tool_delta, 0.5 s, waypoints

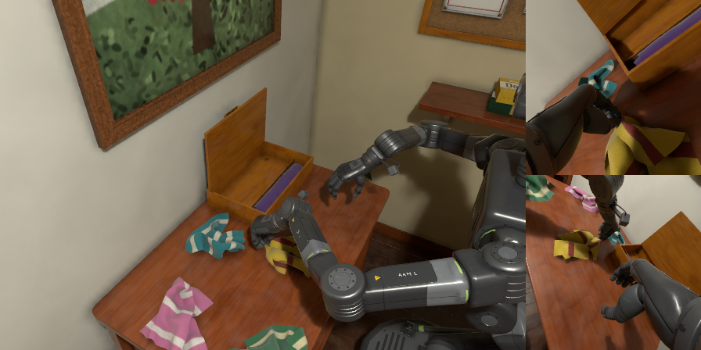R 276 850 967, -9 100 -1, -99 -9 -12, 54, tips 15 13 124, 21 81 125, 4 82 125, -12 82 122, -28 84 109. L 11 945 850, 0 100 0, 88 0 -47, 0, tips 15 -40 125, 22 -52 126, 5 -50 125, -12 -48 122, -28 -50 110. Camera 982, 0 62 78, 100 0 0

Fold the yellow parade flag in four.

R500500500500500500500t500500500i500500500m500500500r500500500l500500500 L500500507500500500538t500519500i499479500m499477500r500474500l500475500
